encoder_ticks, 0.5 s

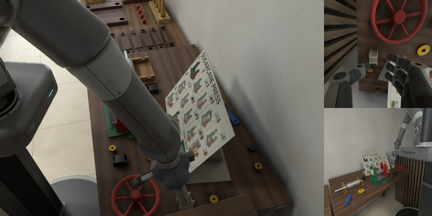R joints 30 41 21 121 -32 15 -107, 548 -59 121, 18 9 -98, -44 90 1, 44, tips 0 -34 176, 30 33 178, 0 33 179, -30 32 178. Torso joints 883. Base. Camera 532 -427 845, -6 68 -73, 100 9 0
2387,2513,2290,3424,1689,2217,828,44,0,-34,176,30,33,178,0,33,179,-30,32,178,883,0,0,2048

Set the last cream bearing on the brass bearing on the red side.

2376,2562,2267,3381,1676,2201,830,44,0,-34,176,30,33,178,0,33,178,-30,32,178,883,0,0,2048
